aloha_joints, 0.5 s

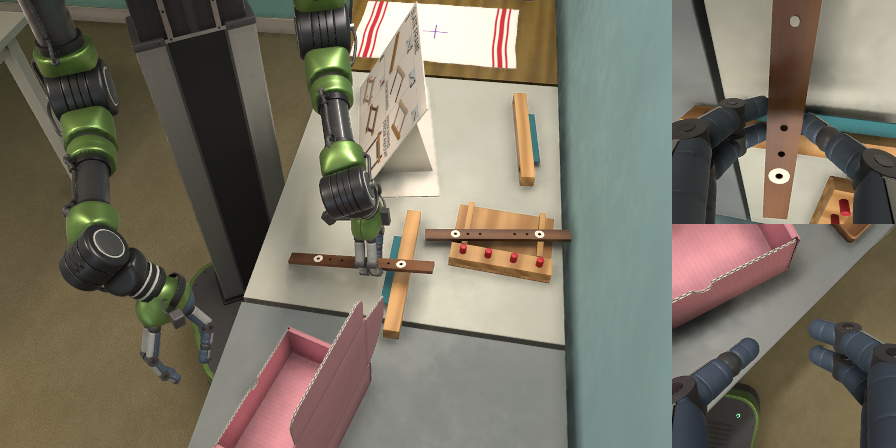R joints 5 -5 94 38 -81 51, 516 -183 133, 50 0 -87, 30 -94 17, 38, tips 0 -28 145, 12 27 146, -12 27 146. L joints -13 -5 86 -19 -107 -20, 396 193 63, 20 4 -98, -80 58 -15, 21, tips 0 20 145, 12 -18 147, -12 -18 147. Torso joints 820. Base. Camera 1054 -60 1008, -63 17 -76, 34 94 -6
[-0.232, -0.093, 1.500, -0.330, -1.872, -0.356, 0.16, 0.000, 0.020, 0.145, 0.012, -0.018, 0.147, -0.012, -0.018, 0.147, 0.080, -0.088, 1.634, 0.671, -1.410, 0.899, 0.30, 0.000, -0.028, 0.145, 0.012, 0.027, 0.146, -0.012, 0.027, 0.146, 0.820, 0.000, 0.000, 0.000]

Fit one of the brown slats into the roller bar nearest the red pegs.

[-0.450, 0.192, 1.100, -0.086, -1.943, -0.139, 0.05, 0.000, 0.007, 0.141, 0.012, -0.009, 0.143, -0.012, -0.007, 0.143, 0.080, -0.089, 1.635, 0.672, -1.411, 0.898, 0.30, 0.000, -0.028, 0.145, 0.012, 0.027, 0.147, -0.012, 0.027, 0.147, 0.820, 0.000, 0.000, 0.000]
